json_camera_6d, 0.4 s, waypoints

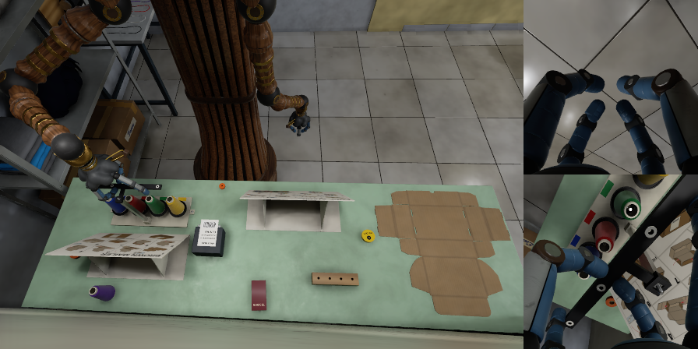R -554 47 1071, 7 46 89, -21 87 -44, 15, tips 0 -18 163, 116 0 177, 0 17 163, -117 0 176. L 251 -300 1893, 5 46 89, -100 -3 7, 30, tips 0 24 178, 25 0 179, 0 -25 179, -25 0 179. Base. Camera 1975, -5 -46 -89
{"right": {"position": [-0.554, 0.047, 1.071], "rotation": [0.975, 0.157, -0.156, -0.211, 0.874, -0.437], "gripper": 0.015, "thumb": [0.000, -0.018, 0.163], "index": [0.116, 0.000, 0.177], "middle": [0.000, 0.017, 0.163], "ring": [-0.117, 0.000, 0.176]}, "left": {"position": [0.251, -0.300, 1.893], "rotation": [-0.057, 0.887, -0.458, -0.997, -0.028, 0.070], "gripper": 0.030, "thumb": [0.000, 0.024, 0.178], "index": [0.025, 0.000, 0.179], "middle": [0.000, -0.025, 0.179], "ring": [-0.025, 0.000, 0.179]}, "base": [0.000, 0.000, 0.000]}

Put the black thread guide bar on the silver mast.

{"right": {"position": [-0.554, 0.047, 1.070], "rotation": [0.975, 0.156, -0.156, -0.210, 0.874, -0.438], "gripper": 0.017, "thumb": [0.000, -0.019, 0.163], "index": [0.117, 0.000, 0.177], "middle": [0.000, 0.019, 0.163], "ring": [-0.117, -0.001, 0.175]}, "left": {"position": [0.251, -0.300, 1.893], "rotation": [-0.057, 0.887, -0.458, -0.997, -0.028, 0.071], "gripper": 0.030, "thumb": [0.000, 0.025, 0.178], "index": [0.025, 0.000, 0.179], "middle": [0.000, -0.025, 0.179], "ring": [-0.025, 0.000, 0.179]}, "base": [0.000, 0.000, 0.000]}
